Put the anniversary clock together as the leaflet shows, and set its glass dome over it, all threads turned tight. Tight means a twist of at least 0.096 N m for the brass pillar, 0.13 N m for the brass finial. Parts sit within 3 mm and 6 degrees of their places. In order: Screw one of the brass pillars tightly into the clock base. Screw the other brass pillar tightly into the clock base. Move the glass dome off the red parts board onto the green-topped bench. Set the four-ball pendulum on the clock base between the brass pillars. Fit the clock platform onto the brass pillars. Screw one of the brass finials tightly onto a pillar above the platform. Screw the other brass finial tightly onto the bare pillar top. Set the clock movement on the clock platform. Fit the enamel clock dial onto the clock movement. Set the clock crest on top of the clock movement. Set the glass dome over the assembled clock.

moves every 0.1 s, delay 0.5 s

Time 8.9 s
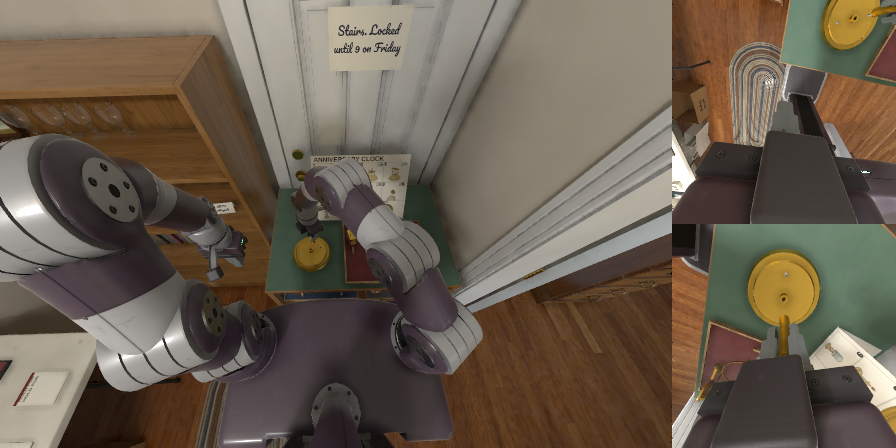C558 R474690353500600500431500572017e498580317 L432648310500600500600500504000e442534271

R494517497
R497512498
R498505499
hold
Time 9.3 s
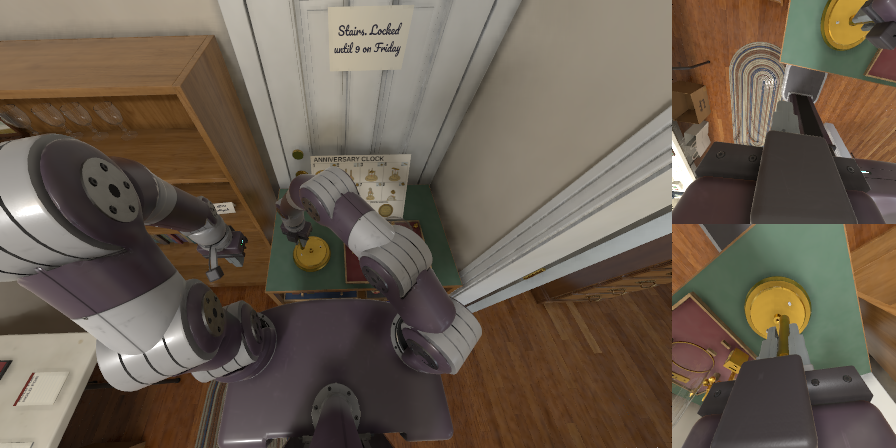C558 R463692346500600500402500519017e491584313 L432648310500600500600500504000e442534271

R498501499
hold
hold
hold
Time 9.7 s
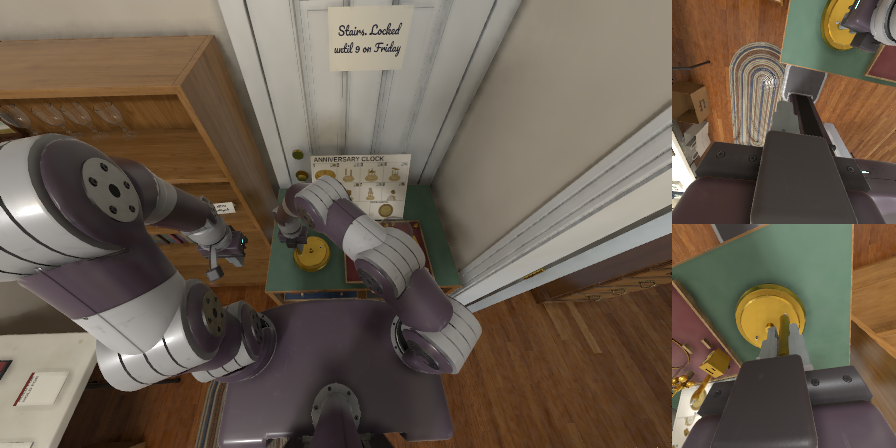C558 R461697345500600500400500509017e490587313 L432648310500600500600500504000e442534271

hold
hold
hold
hold
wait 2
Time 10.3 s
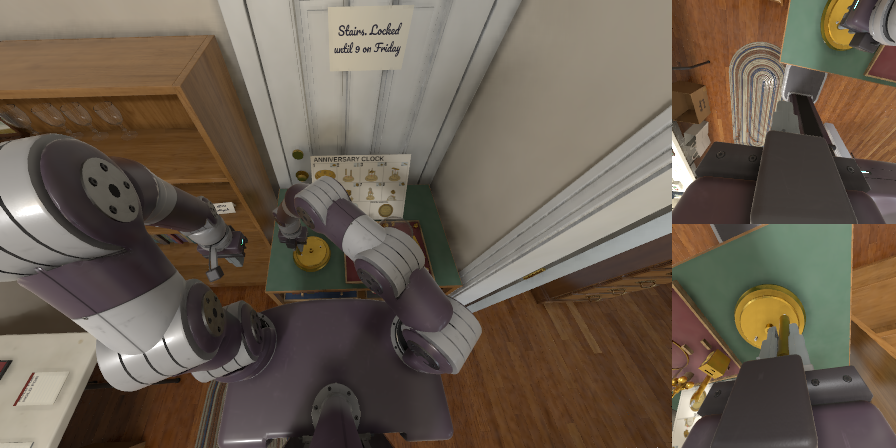C558 R461697345500600500400500509017e489587313 L432648310500600500600500504000e442534271

R498503500
R498505501
R499505501
R499505501
R499506501
R499506501
R499506501
R499506502
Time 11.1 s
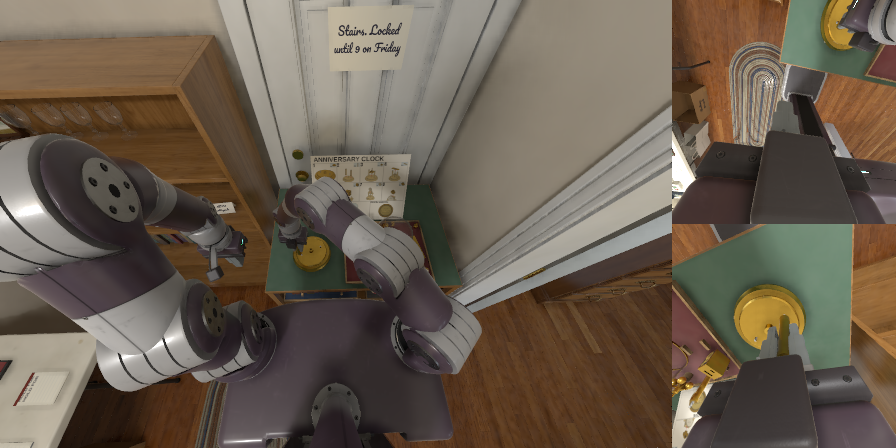C558 R461698345500600500400500509017e489588314 L432648310500600500600500504000e442534271

R498505502
R499505501
R499506501
R499506501
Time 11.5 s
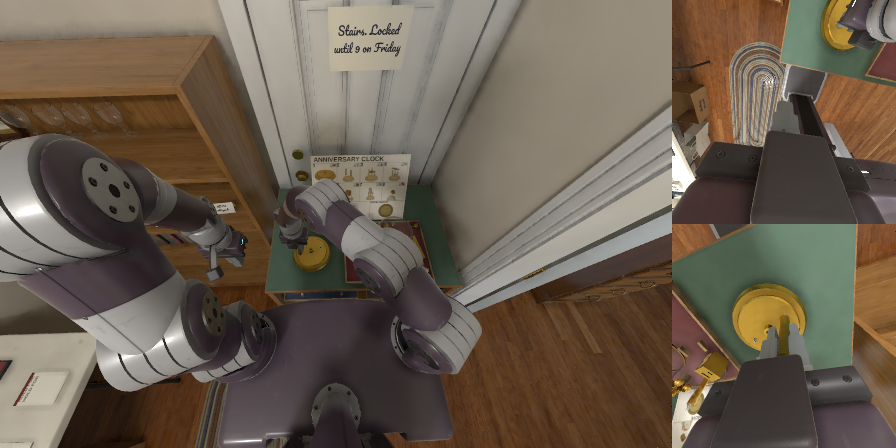C558 R461701346500600500400500509017e489591314 L432648310500600500600500504000e442534271

R498506501
R498506500
R499506499
R499506499
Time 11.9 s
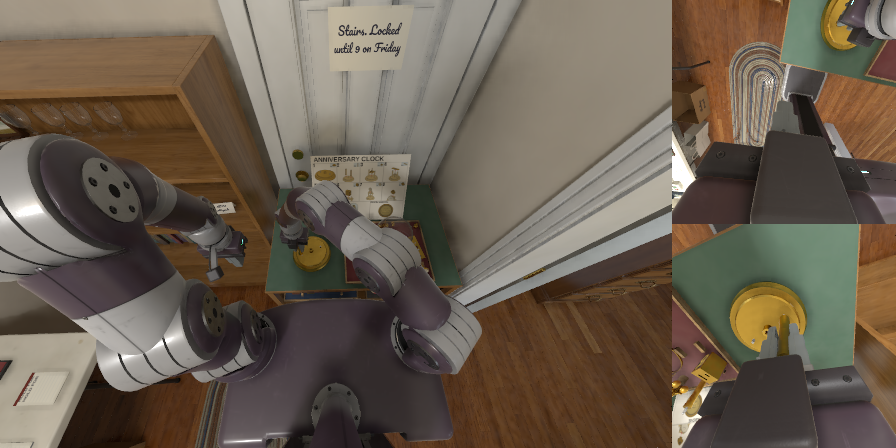C558 R461702347500600500400500509017e489592315 L432648310500600500600500504000e442534271

R499506500
R498506500
R498506499
R499507499
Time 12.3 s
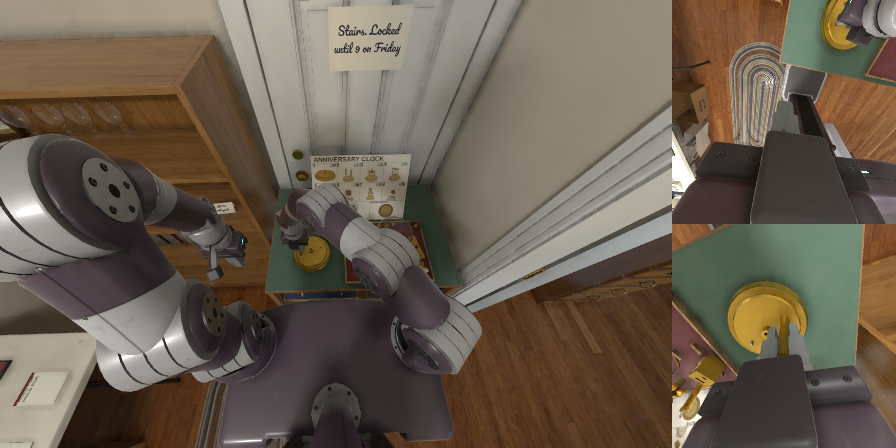C558 R461705347500600500400500509017e489595315 L432648310500600500600500504000e442534271

R499508499
R499501499
hold
L497501499
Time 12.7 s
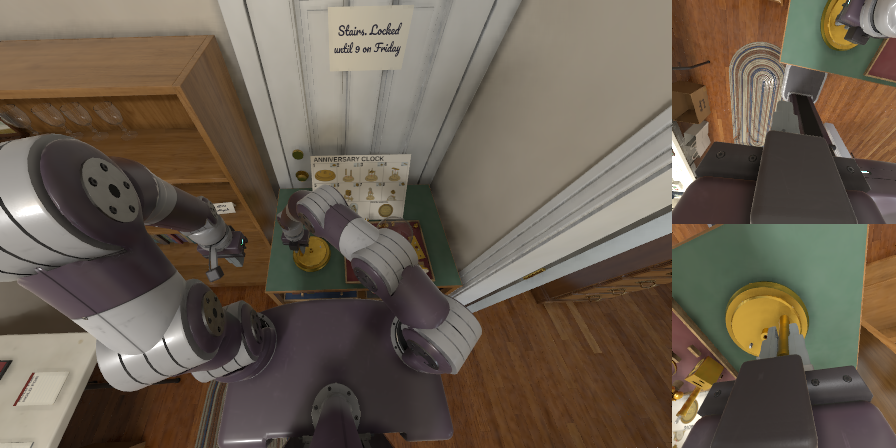C558 R461707348500600500400500509017e489596316 L432648310500600500600500504000e442534271

hold
hold
hold
R499501499500522500500
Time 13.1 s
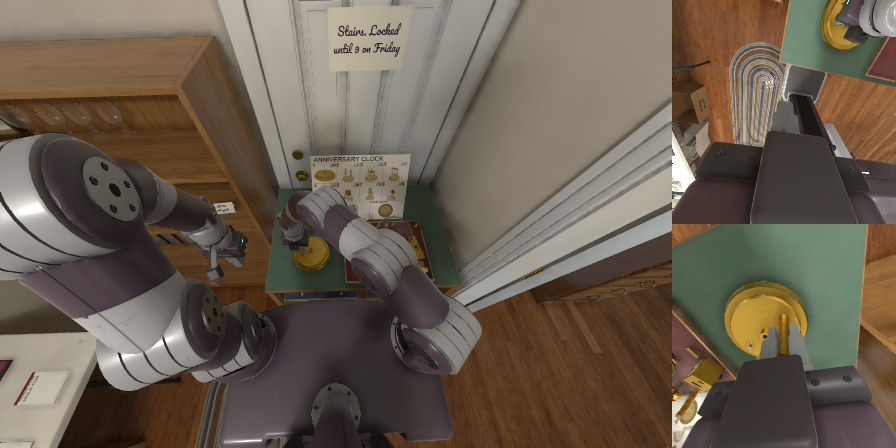C558 R461707348500600500400500509017e489596316 L432648310500600500600500504000e442534272

R499501499500544500500
R499501499500552500500
R498501499500552500500
R498501499500553500500
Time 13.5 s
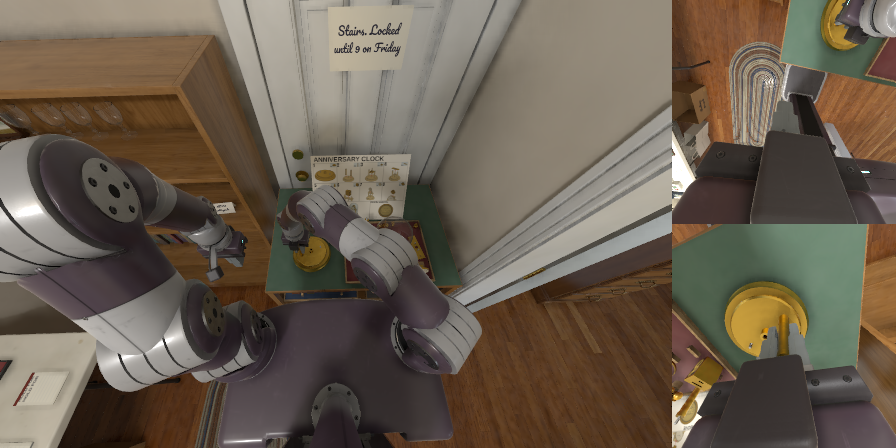C558 R461707348500600500400500509017e489596316 L432648310500600500600500504000e442534271

R498501500500554501500
R498501500500553500500
R498501500500553500500
R498501500500553500500
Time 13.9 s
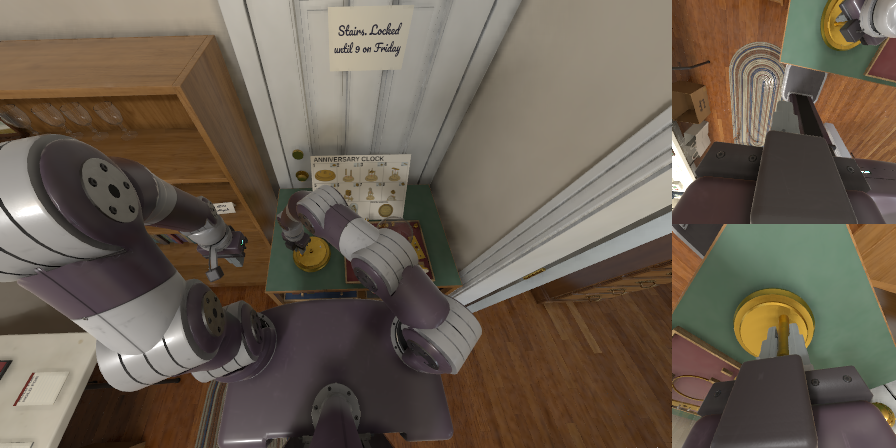C558 R461707347500600500423500564017e489596316 L432648310500600500600500504000e442534271

R498501501500553500500
R498501501500553501500
R498501500500553501500
R499501500500553500500
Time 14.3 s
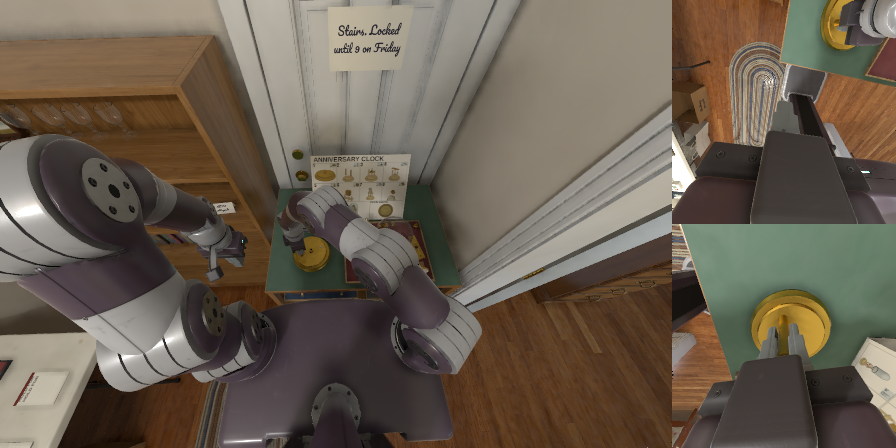C558 R461707347500600500482500598017e489596316 L432648310500600500600500504000e442534271

R499501500499554500500
R499501500500553501500
R499501499500553501500
R500501499500553501500
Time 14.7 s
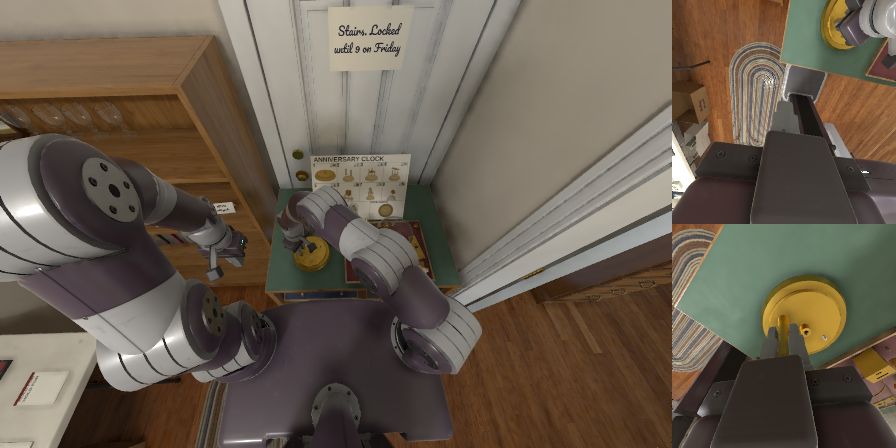C558 R461707348500600500565500576017e489596316 L432648310500600500600500504000e443534272

R500501499500553501500
R500501499500553501500
R499501499500553500500
R499502499500553500500
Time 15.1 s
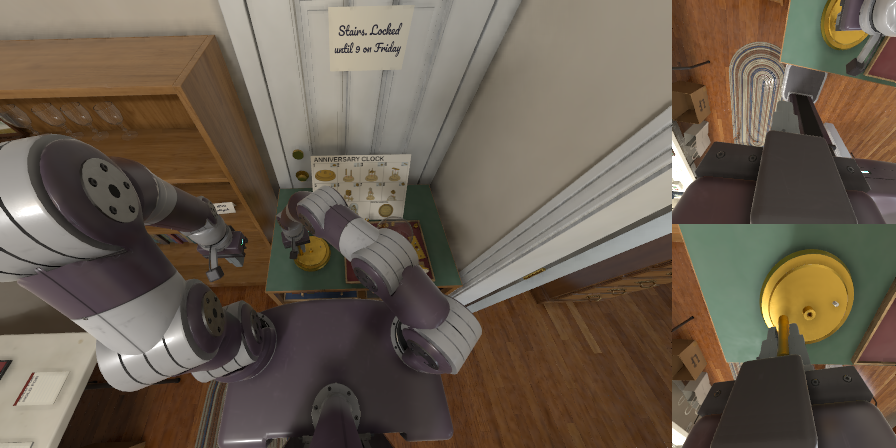C558 R461707348500600500599500516017e489597316 L432648310500600500600500504000e443534271

R499502500500553501500
R500501500500554501500
R500501499501553500500
R500501499501553500500
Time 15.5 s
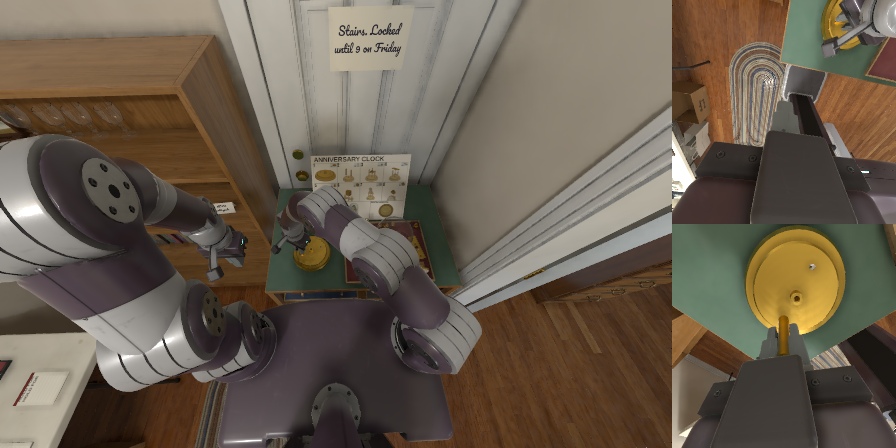C558 R461707347500600500581500442017e490596316 L432648310500600500600500504000e443534271

R499501499500550500500
R499501499500532500500
hold
hold
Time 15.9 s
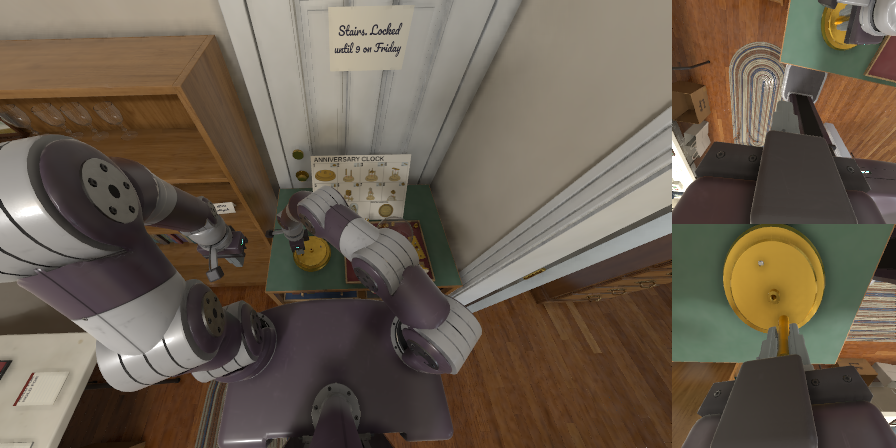C558 R461707347500600499515499401017e490597316 L432648310500600500600500504000e443534271

hold
R500501499501500500510
hold
hold
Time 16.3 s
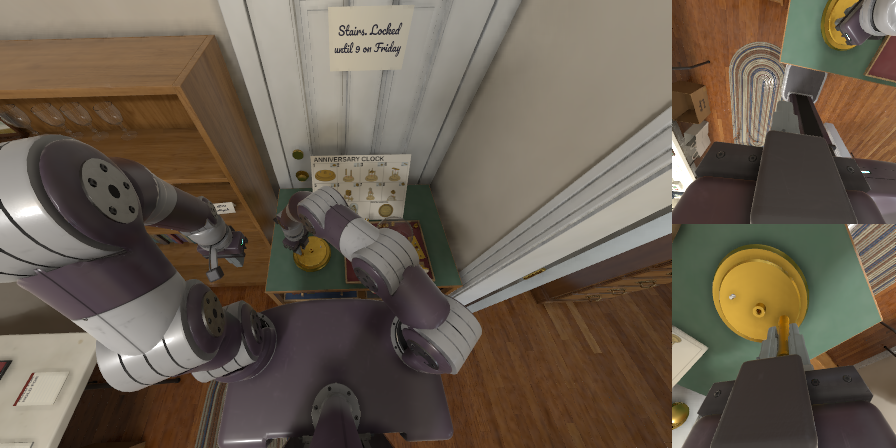C558 R461707347500600499451500413017e489597316 L432648310500600500600500504000e443534271

hold
R498501500500487500500
R498501500500466500500
R498501499500451500500
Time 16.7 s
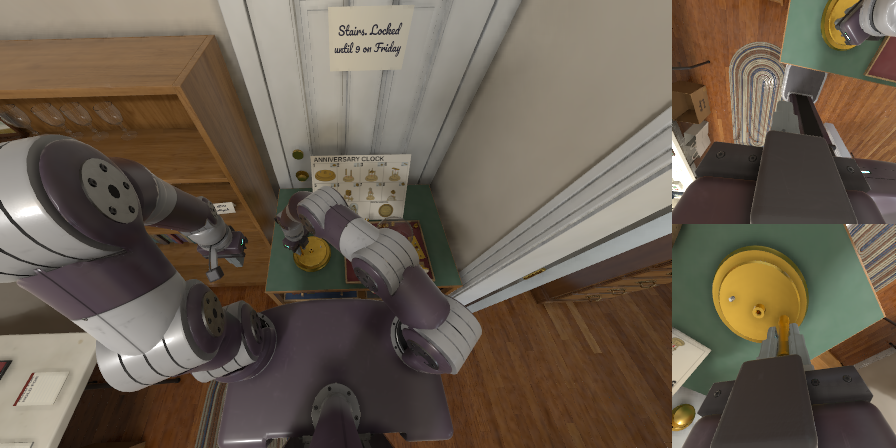C558 R461707347500600500449500414027e489597315 L432648310500600500600500504000e443534271

R498501499500445499500
R498501499500445499500
R499501499500445500500
R499501500500445500500
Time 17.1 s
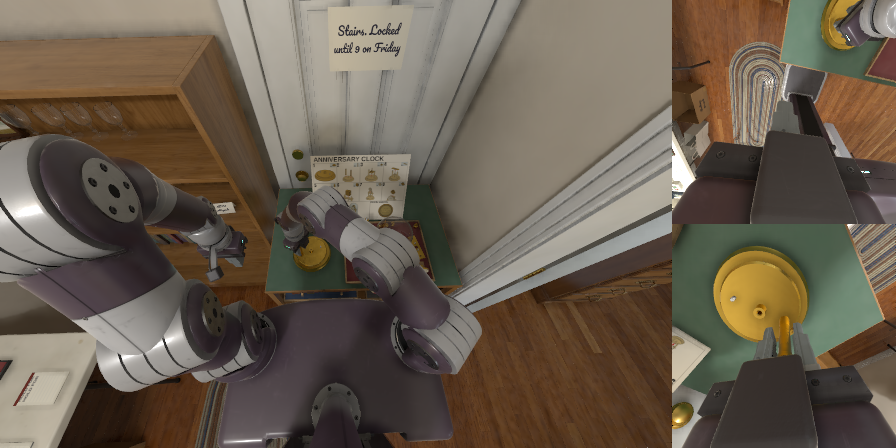C558 R461707347500600500462500407027e489597316 L432648310500600500600500504000e442534271

R499501500500446499500
R498502499500446499500
R498502499499446500500
R498501499499445500500
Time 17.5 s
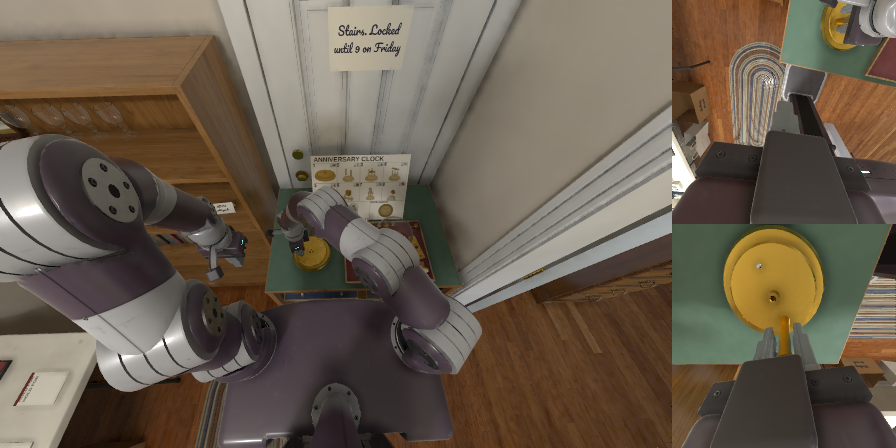C558 R461707347500600500540500408027e489597315 L432648310500600500600500504000e442534271

R499500500500445500500
R499501499501446499500
R499501499500445499500
R498501499500445499500
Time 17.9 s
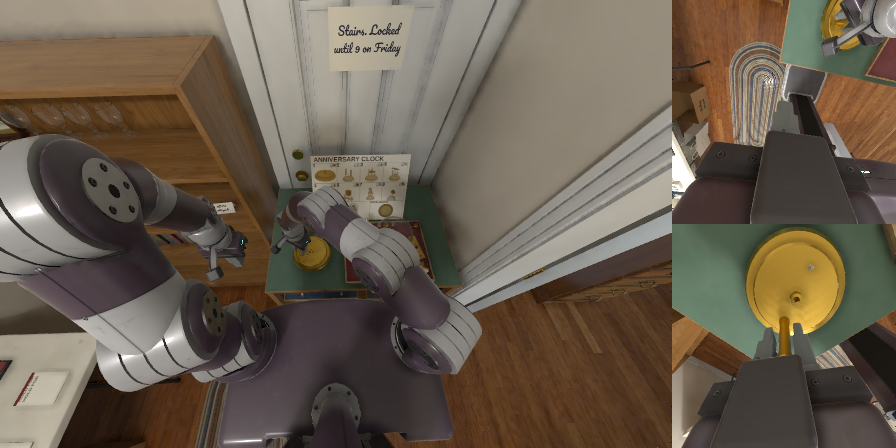C558 R461707347500600500594500466027e489597316 L432648310500600500600500504000e442534271

R498501500500446500500
R498501500500446500500
R498501500500445500500
R499501499500445500500
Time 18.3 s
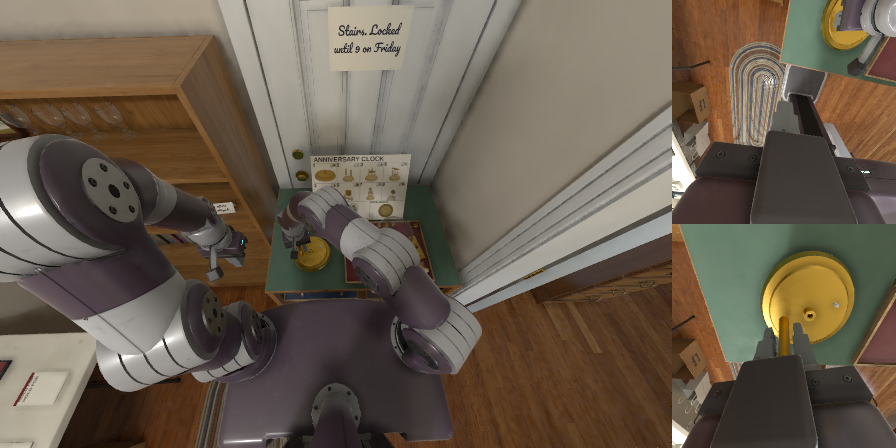C558 R461707347500600500593500536027e489597315 L432648310500600500600500504000e442534271

R499501499500445499500
R498501500501446499500
R498501500500446500500
R498501499500445500500
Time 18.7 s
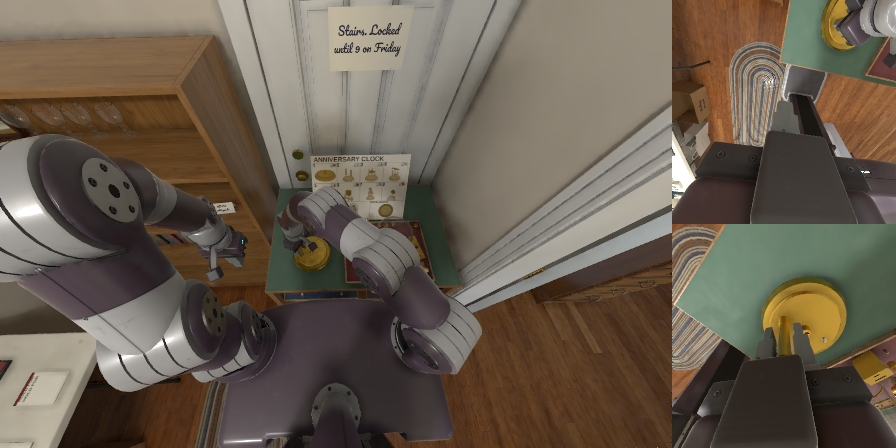C558 R461707347500600500538500593027e489597316 L432648310500600500600500504000e442534271

R498501499500445500500
R498501499500446500500
R499501500500446500500
R499501500501457500500
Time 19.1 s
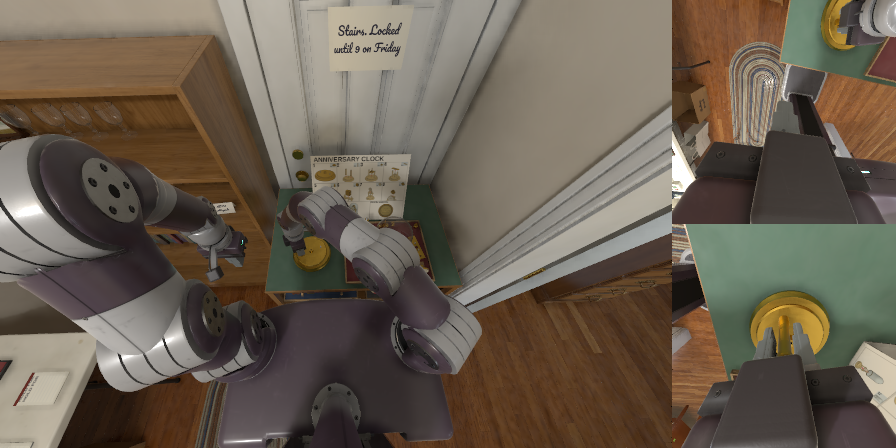C558 R461707347500600500450500586027e489597315 L432648310500600500600500504000e442534271

R498501500501479500500
hold
hold
R499501499500500500481
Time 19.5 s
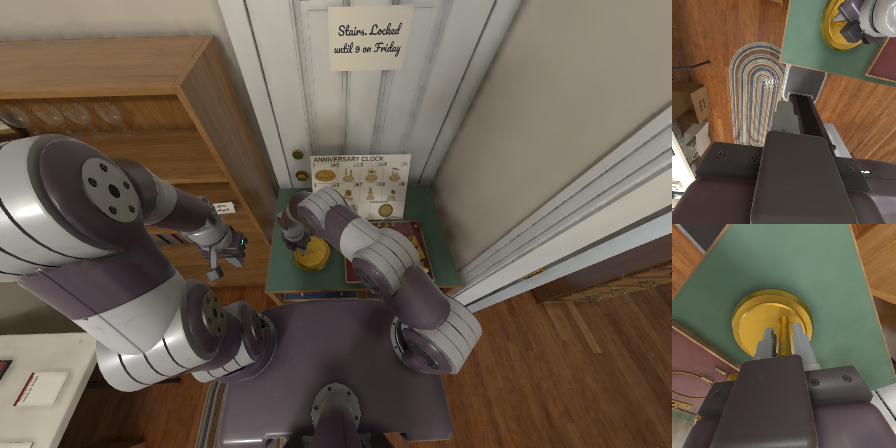C558 R461707347500600500405500533027e489597315 L432648310500600500600500504000e442534271

hold
hold
hold
R499501499500513500500
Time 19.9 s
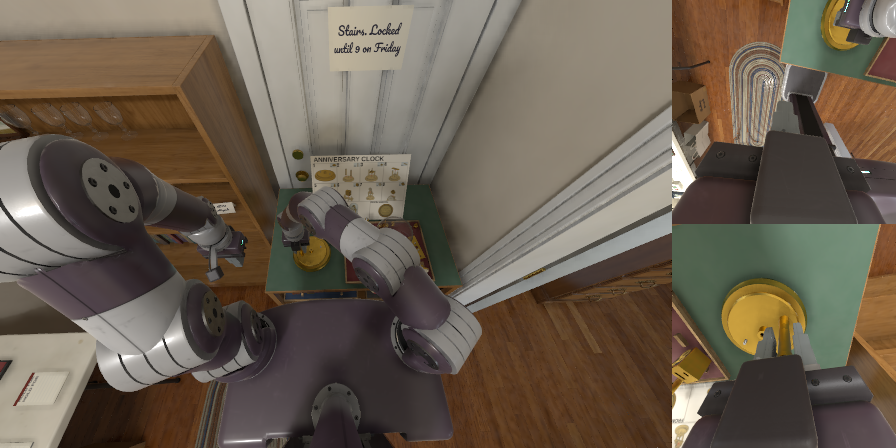C558 R461707347500600500400500494027e489597315 L432648310500600500600500504000e442534271

R499501499500534500500
R499501499500549500500
R498501499500554500500e505494507 Le505499498
R498501499500555500500
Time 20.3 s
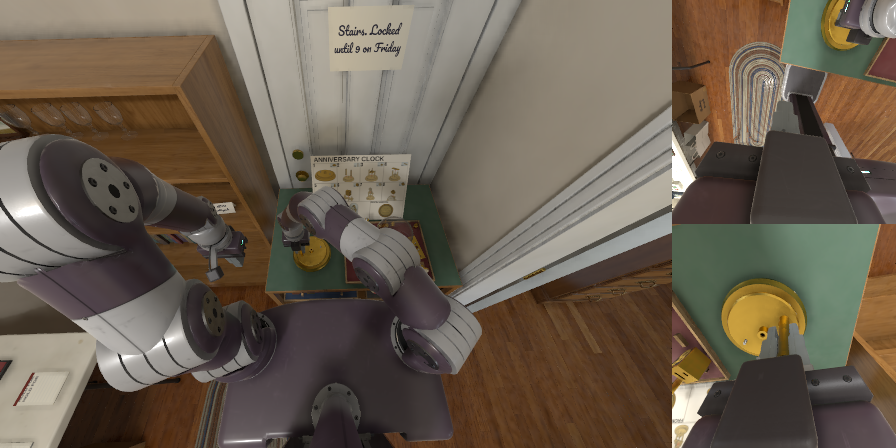C558 R461707347500600500400500493017e490597315 L432648310500600500600500504000e443534271

R498501499500555500500
R498501499500555501500
R498501499500554501500
R499501500500555500500
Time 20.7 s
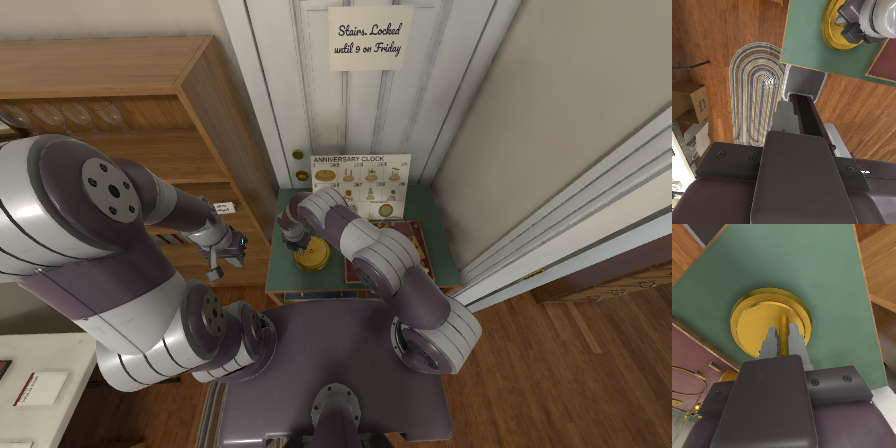C558 R461707347500600500416500554017e489597316 L432648310500600500600500504000e443534271

R499501500500555500500
R499501499500554500500
R498501499500554500500
R498501499500555501500
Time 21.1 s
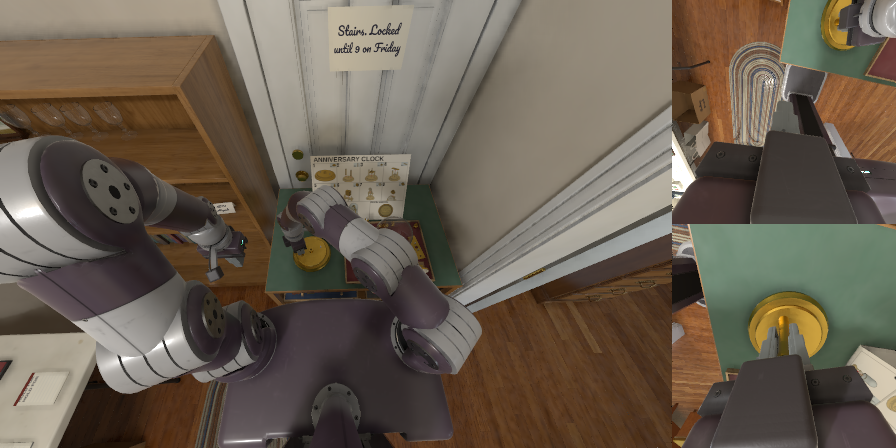C558 R461707347500600500482500598017e489597316 L432648310500600500600500504000e442534271

R498501499500555501500
R498501499500547500500
R498501499500532500500
R498501499500522501500
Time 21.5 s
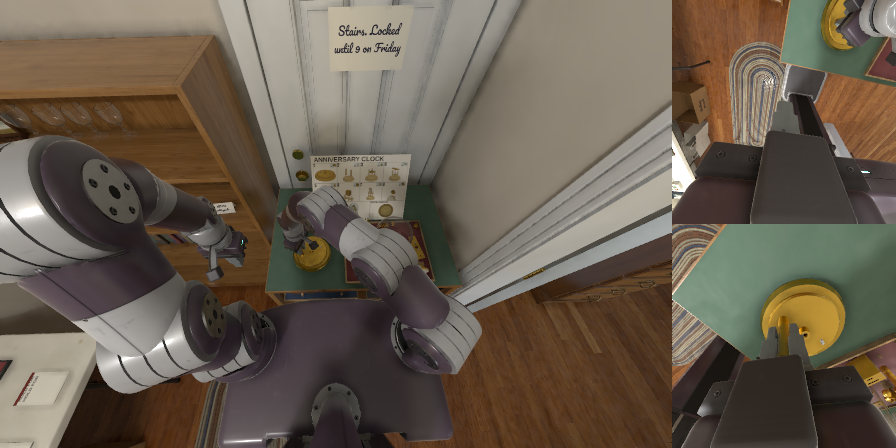C558 R461707347500600500550500587017e489597316 L432648310500600500600500504000e443534271

R498501499500519501500
R499501499500518500500
R499501499500518500500
R499501499500526500500
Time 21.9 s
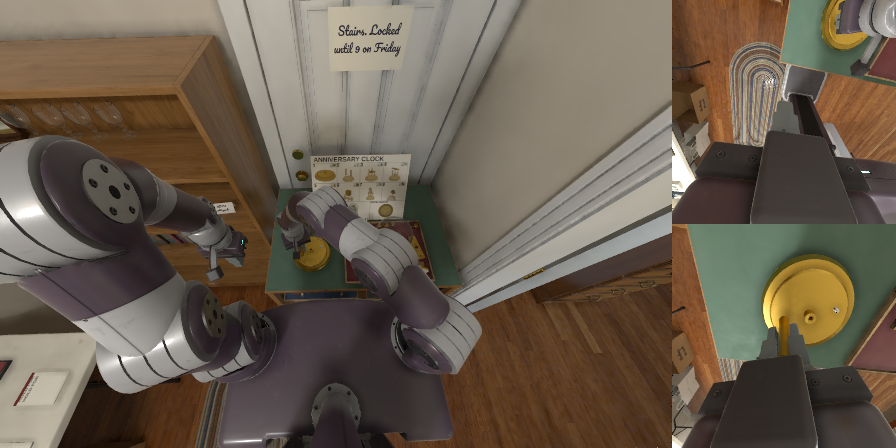C558 R461707347500600500595500531017e489597316 L432648310500600500600500504000e442534271

R499501500500540500500
R498501500500550500500
R498501499500554500500
R498501499500555501500
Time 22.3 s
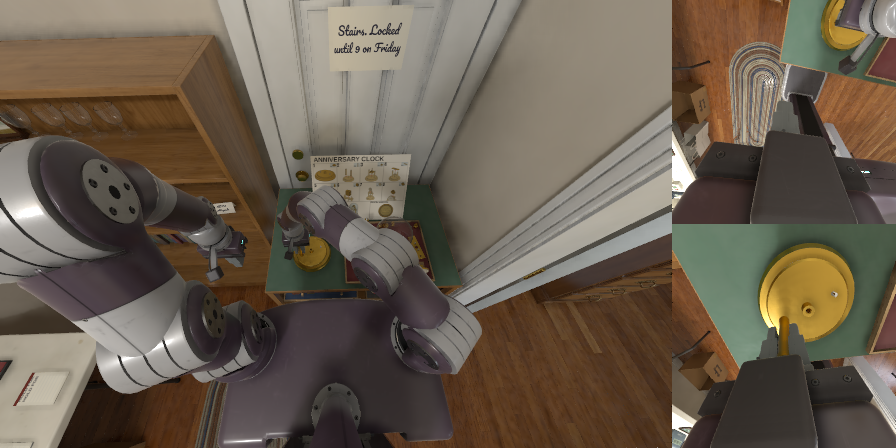C558 R461707347500600500600500500017e489597316 L432648310500600500600500504000e443534271

R498501500500555501500
R498501500500555500500
R499501500501555500500
R499501500501555500500
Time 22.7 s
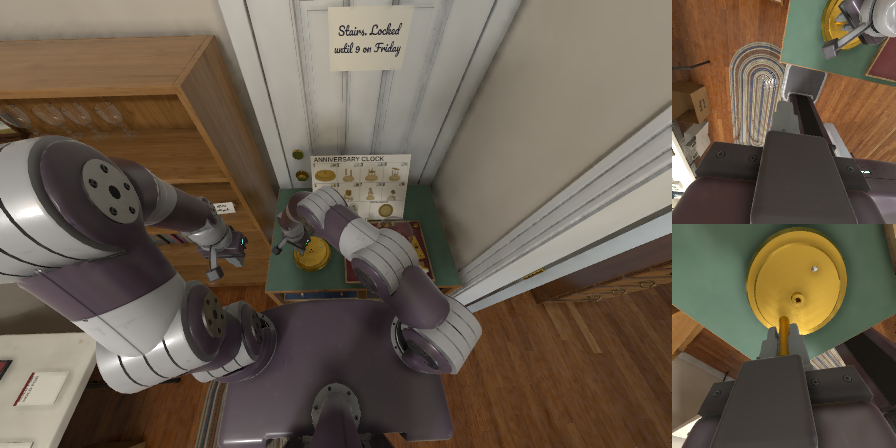C558 R461707347500600500583500445017e489597316 L432648310500600500600500504000e443534271

R499501500500555500500
R498501499500542500500
R498501499500520500500
hold
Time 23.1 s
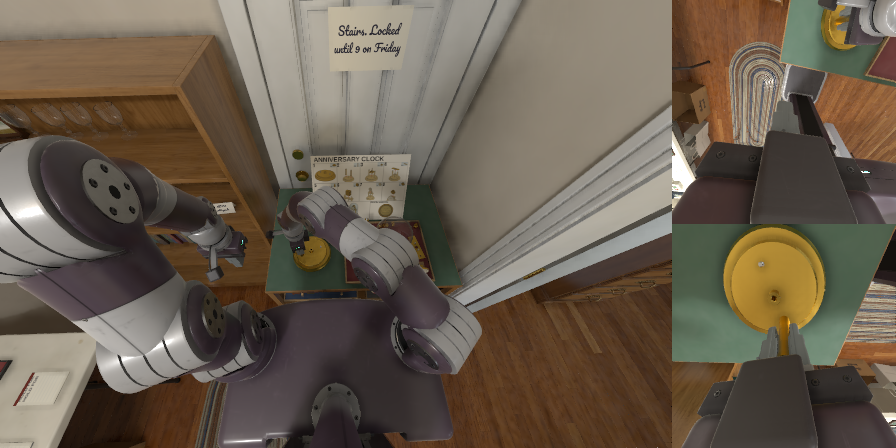C558 R461707347500600500506500400017e489597316 L432648310500600500600500504000e443534271

R498500499500501500500
hold
hold
R499500500500500500510
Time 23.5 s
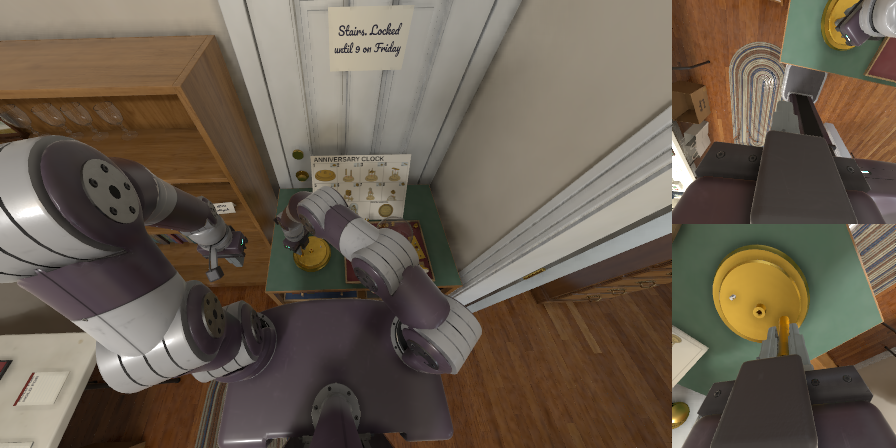C558 R461707347500600500451500413017e489597316 L432648310500600500600500504000e443534271

hold
hold
R498502499
R498502499500487500500
R498501499500466500500
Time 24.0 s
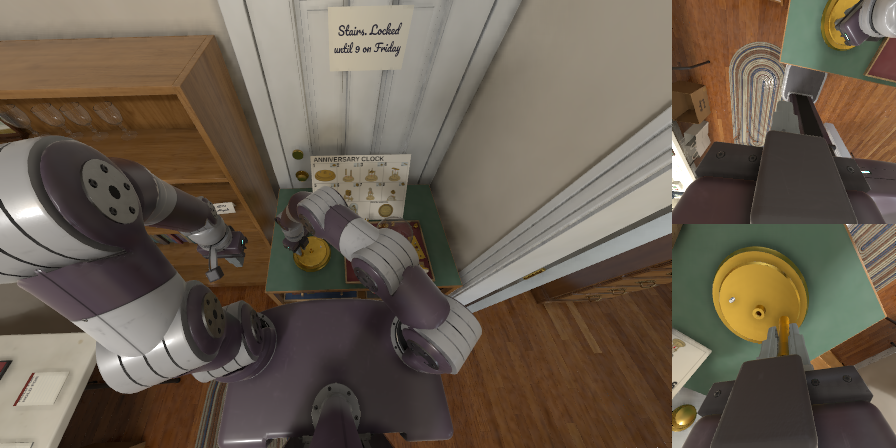C558 R461707347500600500449500414017e489597315 L432648310500600500600500504000e443534271

R498501499500451500500
R499501499500446500500
R499501500500445500500
R499501500500445500500
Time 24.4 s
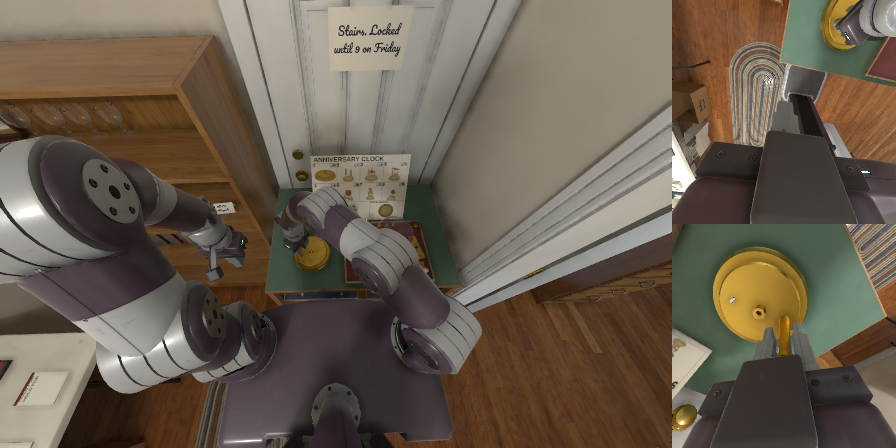C558 R461707347500600500455500410027e489597316 L432648310500600500600500504000e442534271

R498501499500445499500
R498501499500445499500
R498501499500445500500
R499501499500446500500
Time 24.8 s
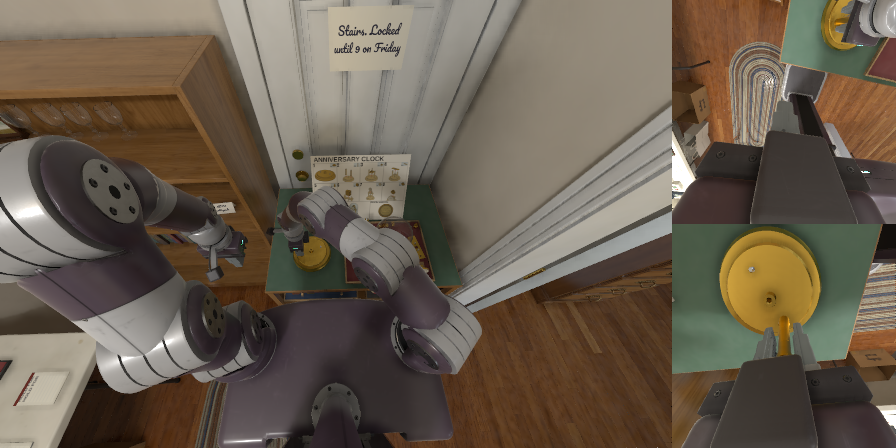C558 R461707347500600500530500405027e489597316 L432648310500600500600500504000e442534271

R499501500500445500500
R499501499500445499500
R499501499500445499500
R498501499500445499500
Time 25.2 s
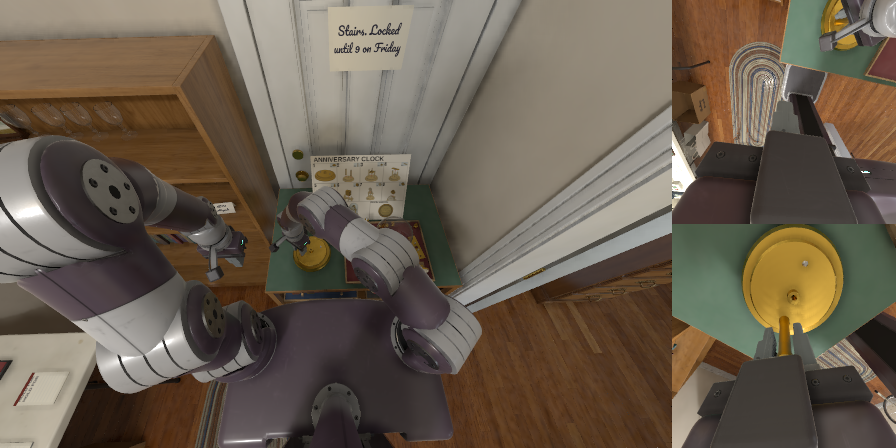C558 R461707347500600500585500448027e489597315 L432648310500600500600500504000e442534271

R498501500500445500500
R498501500500446500500
R499501500500446500500
R499501499500445499500
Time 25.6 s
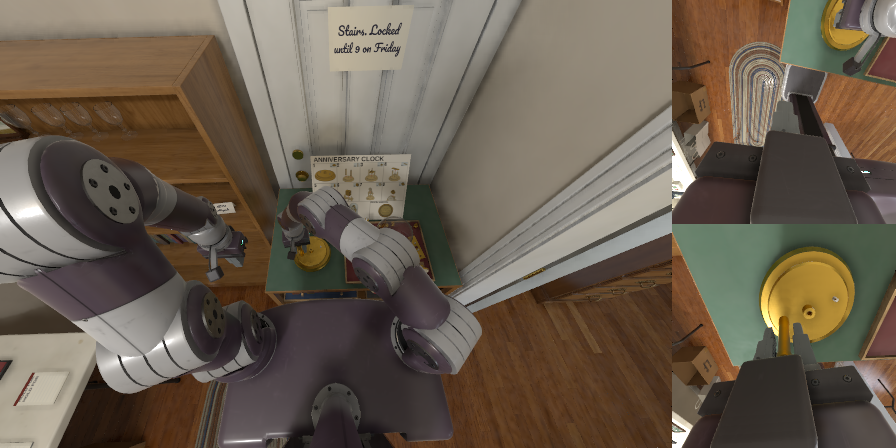C558 R461707347500600500593500536027e489597315 L432648310500600500600500504000e442534271

R498501499500445499500
R498501499500445500500
R498501500500445500500
R499501500501445500500
